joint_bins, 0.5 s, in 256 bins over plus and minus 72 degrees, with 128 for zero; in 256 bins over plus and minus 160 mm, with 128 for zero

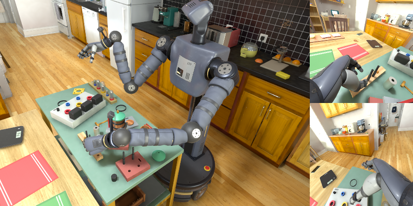R joints 42 5 34 130 -14 -108 43, 499 -461 1040, 72 15 -68, 21 -98 0, 96, tips 15 -12 123, 21 106 124, 4 106 125, -13 107 122, -28 104 102. L joints 52 13 -37 59 70 -56 16, 688 5 835, -18 -67 -71, -97 26 0, 14, tips 15 -27 124, 15 -67 125, 6 -43 75, -10 -40 66, -21 -39 60. Torso joints 611. Base. Camera 912 701 1547, -53 -63 -57, -79 61 6

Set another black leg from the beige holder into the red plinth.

128 128 128 128 128 128 128 255 128 128 128 128 128 128 128 128 128 128 128 128 128 128 128 128 125 128 124 129 130 125 38 128 128 128 128 128 128 128 128 128 128 128 128 128 128 128 128 128 128 128
